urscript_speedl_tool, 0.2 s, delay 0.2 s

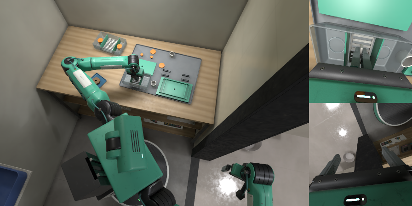R 363 922 25, 0 100 0, -90 0 44, 110. L -145 1180 690, 0 100 0, 96 0 -28, 5. Base. Camera 2014, -1 92 39, 100 1 0

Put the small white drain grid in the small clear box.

speedl(in_tool([0.000, 0.000, 0.000, 0.00, 0.00, 0.00]), a=5) # right
rq_move(0) # right
speedl(in_tool([-0.001, 0.003, 0.004, 0.00, 0.00, 0.00]), a=5) # left
rq_move(218) # left
set_base([0.000, 0.000, 0.00])
